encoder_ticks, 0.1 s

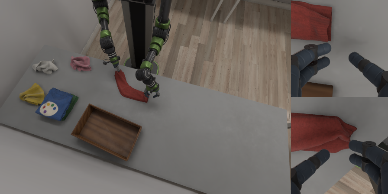R joints -25 -25 115 13 -52 160, 336 -83 865, 0 0 -100, -76 -65 -1, 28, tips 0 -23 145, 12 22 146, -12 22 147. L joints -7 2 94 -41 -90 -84, 514 241 882, 18 -1 -98, 4 100 0, 26, tips 0 22 146, 12 -21 147, -12 -21 147. Torso joints 738. Base. Camera 870 273 1835, -33 -7 -94, -23 97 1
1769,1766,3359,2197,1457,3863,28,0,-23,145,12,22,146,-12,22,147,1967,2067,3118,1585,1030,1098,26,0,22,146,12,-21,147,-12,-21,147,738,0,0,2048

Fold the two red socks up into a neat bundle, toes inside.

1772,1769,3327,2205,1484,3850,28,0,-23,145,12,22,146,-12,22,147,1967,2067,3118,1585,1029,1098,26,0,23,146,12,-21,147,-12,-21,147,738,0,0,2048
